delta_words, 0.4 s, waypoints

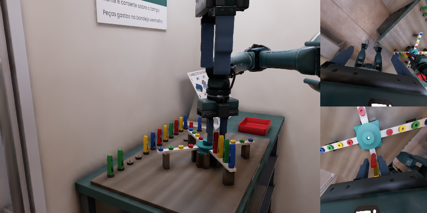R 166 269 716, 0 100 0, 98 0 22, 28. L 82 24 398, 0 100 0, 1 0 100, 110. Base. Camera 387, 0 23 97, 100 1 0

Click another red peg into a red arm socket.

R left 3 up 53 away 13 cw 2 L right 0 B500500500
